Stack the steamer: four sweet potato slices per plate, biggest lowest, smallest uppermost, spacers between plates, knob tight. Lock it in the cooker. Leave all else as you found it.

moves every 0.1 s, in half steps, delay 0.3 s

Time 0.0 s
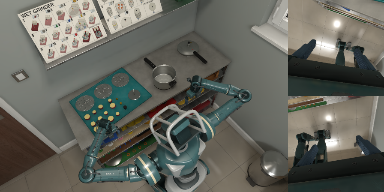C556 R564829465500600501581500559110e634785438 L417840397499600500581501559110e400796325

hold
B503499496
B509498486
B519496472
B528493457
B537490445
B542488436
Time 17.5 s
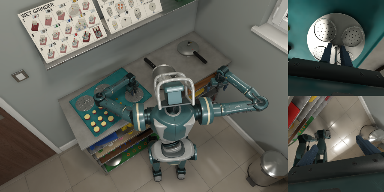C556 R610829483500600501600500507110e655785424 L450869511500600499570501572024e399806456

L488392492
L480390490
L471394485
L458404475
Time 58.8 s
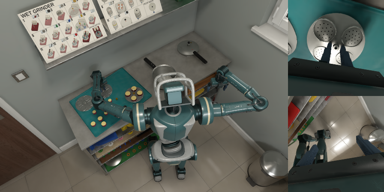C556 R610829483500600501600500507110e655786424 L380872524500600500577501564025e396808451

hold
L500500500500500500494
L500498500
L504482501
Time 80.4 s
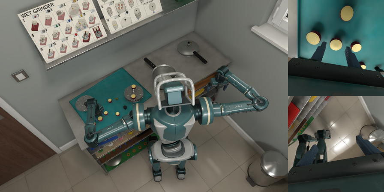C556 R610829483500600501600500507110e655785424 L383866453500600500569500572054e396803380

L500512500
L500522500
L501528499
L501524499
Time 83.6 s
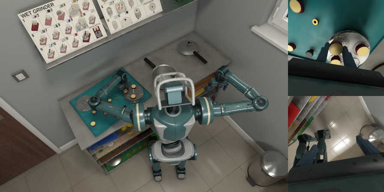C556 R610829483500600501600500507110e655785424 L434856507500600499569501572037e393801445

hold
hold
L499506499
L500512500500500500510
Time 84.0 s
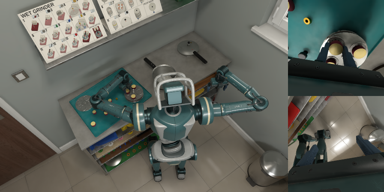C556 R610829483500600501600500507110e655785424 L437860511500600500569500572037e395802449

L500510500
hold
hold
L500496500
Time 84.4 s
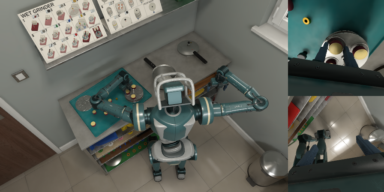C556 R610829483500600501600500507110e655785424 L437862510500600500569500572047e394802449

L499482499
L493466493501500499507
L469460469
L443462443
L428474427
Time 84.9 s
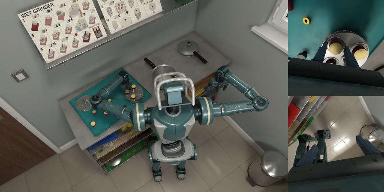C556 R610829483500600501600500507110e655785424 L437860510500600500569500572047e394802449

L425488422
L424498420
L422504422
L421508421
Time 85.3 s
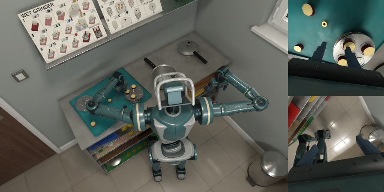C556 R610829483500600501600500507110e655785424 L427853500500600501569499572054e389801434

L421510421499502501500
Re500500500 L424512423e513510404
L422514422
L422516422
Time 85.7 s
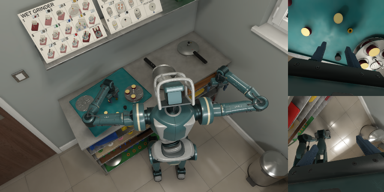C556 R610829483500600501600500507110e655785424 L410854483501600501569499572054e387802411

L424518423
L424520423
L424522423e529506438
L424524423e530510443
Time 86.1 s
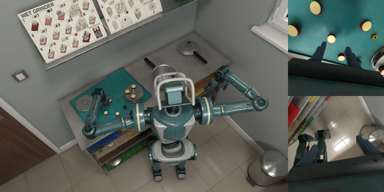C556 R610829483500600501600500507110e655785424 L394857466500600500570499572054e391804391

L430526429
L446526446
L466522464
L484512482
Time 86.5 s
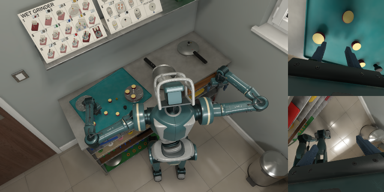C556 R610829483500600501600500507110e655785424 L378861450501600500570499572054e398805378

hold
hold
hold
hold
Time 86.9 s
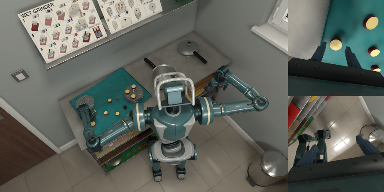C556 R610829483500600501600500507110e655785424 L370866442501600500570499572054e400805373

L501506501
L501512501
L500522500
L500528500
L500526500
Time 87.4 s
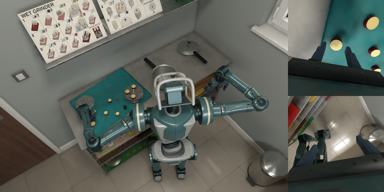C556 R610829483500600501600500507110e655785424 L370866442500600500570500572054e400804373

L501516501
L500508500
hold
hold
